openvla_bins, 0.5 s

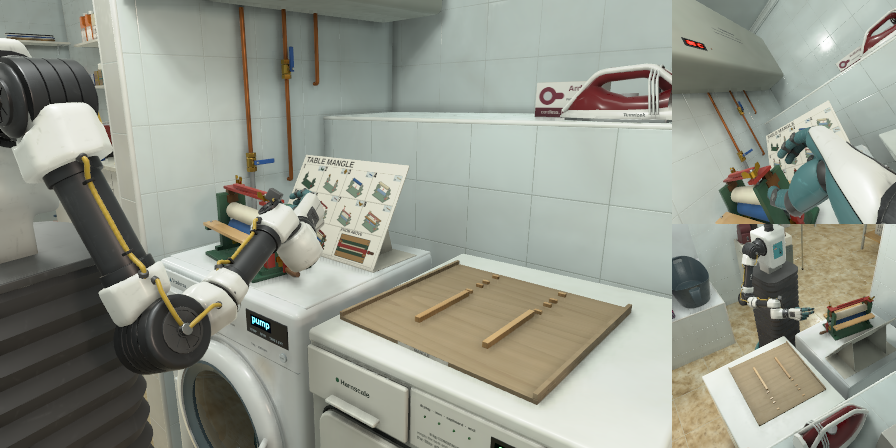R -111 -40 1102, -56 -7 82, 71 -56 44, 40, tips 15 19 124, 24 74 125, 6 74 125, -10 40 66, -22 39 59. Base. Camera 1306, -2 -97 -26

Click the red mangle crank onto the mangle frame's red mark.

done
